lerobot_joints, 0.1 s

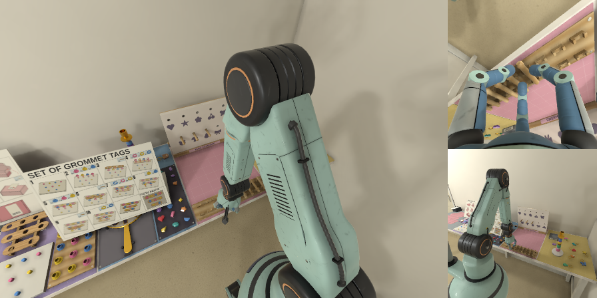R joints -5 30 142 4 -9 -23, 336 27 851, 20 1 -98, 89 41 19, 28, tips 0 -23 147, 19 11 147, -19 11 147. Torso joints 310. Base. Head -25 47. Camera 41 177 1562, 62 -29 -73, -42 -91 0
{"j1.pos": -4.6, "j2.pos": 30.2, "j3.pos": 142.3, "j4.pos": 3.9, "j5.pos": -9.1, "j6.pos": -23.4, "grip.pos": 20, "thumb_x.pos": 0.0, "thumb_y.pos": -22.6, "thumb_z.pos": 146.8, "index_x.pos": 19.0, "index_y.pos": 10.6, "index_z.pos": 146.5, "middle_x.pos": -19.1, "middle_y.pos": 11.2, "middle_z.pos": 146.5, "t1.pos": 309.7, "forward.pos": 0.0, "left.pos": 0.0, "turn_left.pos": 0.0, "pan.pos": -25.0, "tilt.pos": 47.0}

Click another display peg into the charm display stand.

{"j1.pos": -5.0, "j2.pos": 31.8, "j3.pos": 144.5, "j4.pos": 6.2, "j5.pos": -13.9, "j6.pos": -22.3, "grip.pos": 20, "thumb_x.pos": 0.0, "thumb_y.pos": -22.6, "thumb_z.pos": 146.8, "index_x.pos": 19.7, "index_y.pos": 10.8, "index_z.pos": 146.4, "middle_x.pos": -19.2, "middle_y.pos": 11.3, "middle_z.pos": 146.5, "t1.pos": 309.6, "forward.pos": 0.0, "left.pos": 0.0, "turn_left.pos": 0.0, "pan.pos": -25.0, "tilt.pos": 47.0}
